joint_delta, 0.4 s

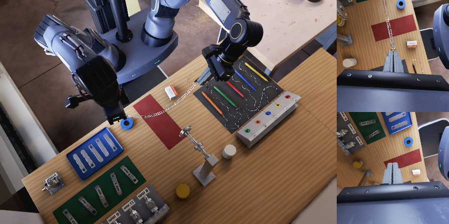R joints -1 28 16 42 -27 113 -72, 506 -275 305, 1 3 -100, -97 23 0, 1. L joints -21 42 -2 43 11 100 95, 535 23 249, -14 -45 -88, -96 30 0, 1. Torso joints 421. Camera 840 -322 998, -34 23 -91, 58 82 -1

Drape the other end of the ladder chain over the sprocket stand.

R423547297404594518371499 L518473499503533487547499 T499
